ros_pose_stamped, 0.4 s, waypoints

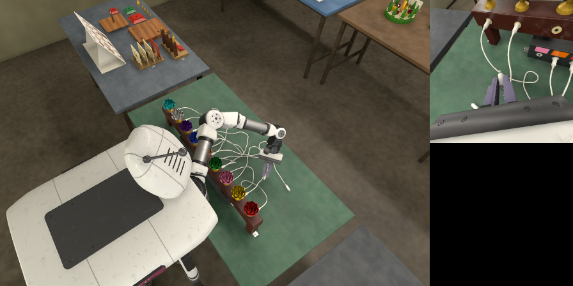R 669 -1 932, -58 -40 -71, -54 84 -3, 10. Base. Camera 65 -448 2248, 32 47 -82, 81 -58 -2
pose: {position: {x: 0.6691, y: -0.0005, z: 0.9320}, orientation: {x: 0.254, y: -0.889, z: 0.122, w: 0.360}}
gripper: {position: 0.0105}
base: {forward: 0.0000, left: 0.0000, turn_left: 0.000}

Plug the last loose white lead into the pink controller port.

pose: {position: {x: 0.5943, y: 0.0530, z: 0.8712}, orientation: {x: 0.036, y: -0.924, z: 0.018, w: 0.381}}
gripper: {position: 0.0000}
base: {forward: -0.0001, left: 0.0000, turn_left: 0.000}
